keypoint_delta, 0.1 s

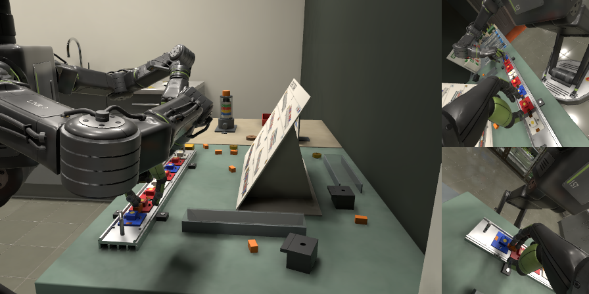R -161 314 694, 0 100 0, -99 0 12, 26, tips 15 26 124, 23 67 125, 6 68 125, -10 40 66, -22 40 59. L -153 233 1075, 0 100 0, 14 0 99, 26, tips 15 -26 124, 24 -67 125, 6 -67 125, -10 -41 66, -21 -39 60. Base. Camera 368, 0 28 96, 100 0 0

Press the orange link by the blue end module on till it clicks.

R500506500504499499495500500t500500500i500500500m500500500r500500500l501500501 L500500500500500504499500495t500500500i500500500m500500500l500500500 B500500500
